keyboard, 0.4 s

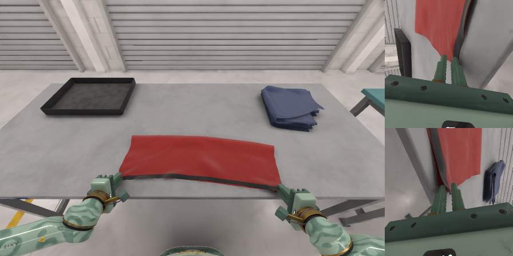R 324 561 192, -2 59 81, 0 -81 59, 12. L -286 565 239, -1 59 81, 1 81 -59, 11. Base. Head 0 49. Camera 1386, 0 75 66, 100 0 0

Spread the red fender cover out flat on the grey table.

R> d1 r13 s18 z6 L> r23 z9
